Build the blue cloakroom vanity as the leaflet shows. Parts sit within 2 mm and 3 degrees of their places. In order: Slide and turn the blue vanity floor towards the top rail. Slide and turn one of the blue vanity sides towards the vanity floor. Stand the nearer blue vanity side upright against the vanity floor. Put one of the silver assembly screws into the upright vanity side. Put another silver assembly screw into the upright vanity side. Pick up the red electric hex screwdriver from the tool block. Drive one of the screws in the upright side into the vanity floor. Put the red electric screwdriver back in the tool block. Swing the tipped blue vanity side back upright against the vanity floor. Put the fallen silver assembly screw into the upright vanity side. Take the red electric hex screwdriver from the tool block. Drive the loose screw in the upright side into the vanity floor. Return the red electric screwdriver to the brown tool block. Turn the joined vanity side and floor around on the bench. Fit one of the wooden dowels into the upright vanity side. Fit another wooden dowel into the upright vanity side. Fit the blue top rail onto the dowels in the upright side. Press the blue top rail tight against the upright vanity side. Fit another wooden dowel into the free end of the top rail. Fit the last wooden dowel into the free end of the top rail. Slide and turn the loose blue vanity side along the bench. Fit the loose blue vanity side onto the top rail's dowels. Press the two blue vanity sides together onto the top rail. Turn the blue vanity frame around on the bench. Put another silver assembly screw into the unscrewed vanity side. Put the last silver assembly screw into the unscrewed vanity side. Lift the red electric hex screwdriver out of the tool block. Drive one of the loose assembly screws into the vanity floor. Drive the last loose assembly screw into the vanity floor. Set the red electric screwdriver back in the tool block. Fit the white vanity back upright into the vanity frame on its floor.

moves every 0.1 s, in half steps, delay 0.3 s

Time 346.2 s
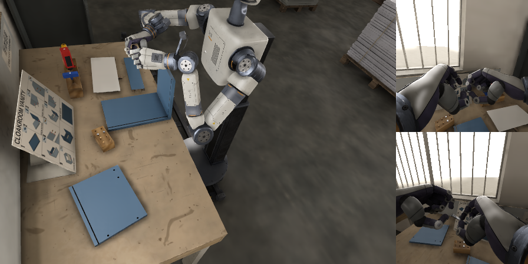C550 R460653468500564423417458464000t518536606i520552607m507545563r490543556l478541551e460667587 L464648464442561554581544538008t518470606i518436608m506457574r490460566l478461560e539705424

L494506506
hold
hold
hold
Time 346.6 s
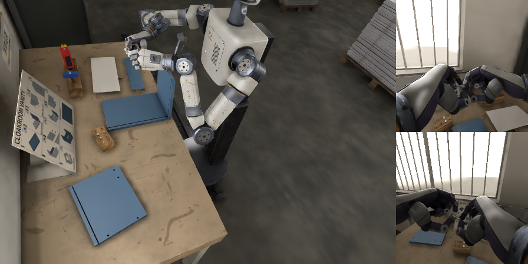C550 R460653468500564423417458464000t518536606i520552607m507545563r490543556l478541551e460667587 L463650466441560554581545538008t518470606i518436608m506457574r490460566l478461560e540707425

Lt500495500i501505500
Ri500495497
Li501505500
Li500505500
Lt500499500i500505500
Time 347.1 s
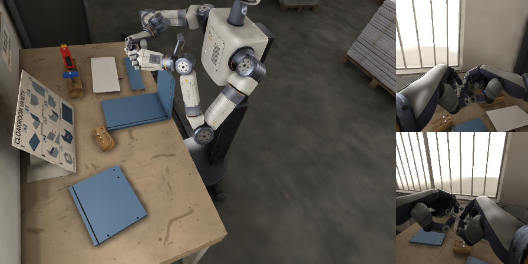C550 R460653468500564423417458464000t518536606i519552608m507545563r490543556l478541551e460667587 L463650466441560554581545538003t518466606i518440608m506457574r490460566l478461560e540707425

Lt499502500i500505500
Lt500504500i501505500
Lt500500499i500502499r500500499l501500499
Lt501496498i501503497m500500498r500500497l501500498
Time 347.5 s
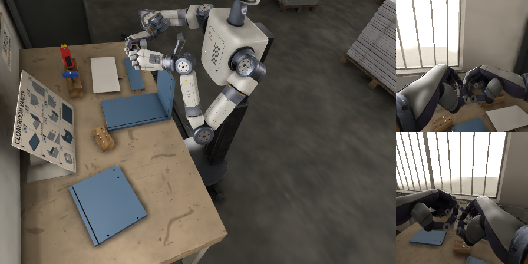C550 R460653468500564423417458464000t518536606i519552608m507545563r490543556l478541551e460667587 L463650466441560554581545538000t518465606i519445608m506457574r490460566l478461560e540707425

Lt501493497i501504496m500500497l501500497
Lt500497499i500502498m500500497r500500497
Lt500496499i501504498m500500497r500500497l501500497
Li501504498m500500497r500500497
